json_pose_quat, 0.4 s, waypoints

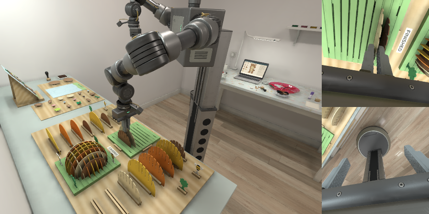R 368 -117 405, 0 0 -100, 0 -100 0, 110. L 437 318 105, -1 0 -100, 82 58 0, 8. Base. Camera 416 985 613, -19 -85 -50, -98 19 5
{"right": {"position": [0.368, -0.117, 0.405], "rotation": [0.000, -1.000, 0.000, 0.000], "gripper": 0.110}, "left": {"position": [0.437, 0.318, 0.105], "rotation": [0.002, -0.459, -0.889, 0.001], "gripper": 0.008}, "base": [0.000, 0.000, 0.000]}

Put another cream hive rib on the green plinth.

{"left": {"position": [0.434, 0.339, 0.153], "rotation": [0.001, -0.459, -0.889, 0.000], "gripper": 0.009}}
